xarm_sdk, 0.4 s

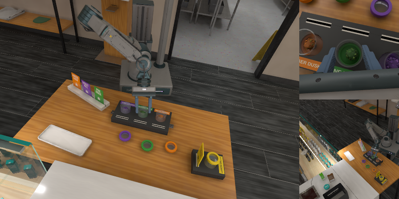R 491 4 53, 59 3 -81, 5 -100 0, 51. Camera 1151 -70 748, -72 11 -68, 5 99 10
arm.set_servo_cartesian([491.4, 4.3, 52.9, 179.8, -36.0, 2.8])
arm.set_gripper_position(391)

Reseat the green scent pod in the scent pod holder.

arm.set_servo_cartesian([491.4, 4.3, 56.8, 179.8, -36.0, 2.8])
arm.set_gripper_position(369)
